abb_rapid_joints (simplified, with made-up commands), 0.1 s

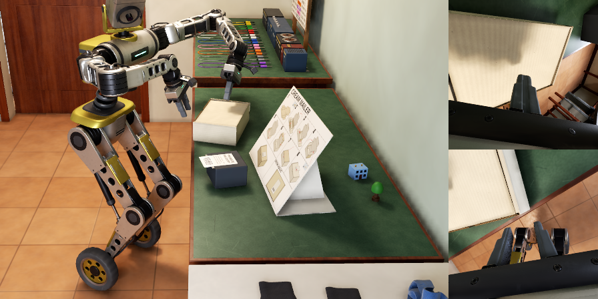R joints 100 42 -94 132 -95 70 -95, 344 -57 131, 19 29 -94, 15 -95 -27, 34. L joints 110 60 -116 112 123 -52 41, 418 149 129, 5 -59 -81, 6 -80 59, 0. Torso joints 328. Base. Camera 1283 -1724 915, -38 81 -44, 90 43 3
T_ROB_R: MoveAbsJ [99.8,41.8,-94.4,131.7,-94.6,69.7,-95.1], v10, fine, tool0;
T_ROB_R: g_MoveTo 34.2;
T_ROB_L: MoveAbsJ [110.4,60.0,-115.8,111.8,123.2,-51.7,41.4], v10, fine, tool0;
T_ROB_L: g_MoveTo 0.0;
Set_torso [328.1];
Set_base [0.0,0.0,0.0];

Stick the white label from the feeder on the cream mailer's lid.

T_ROB_R: MoveAbsJ [96.6,53.8,-94.0,130.7,-93.1,65.0,-100.7], v500, fine, tool0;
T_ROB_R: g_MoveTo 40.0;
T_ROB_L: MoveAbsJ [109.3,64.3,-116.1,110.5,125.7,-53.2,35.1], v200, fine, tool0;
Set_torso [329.1];
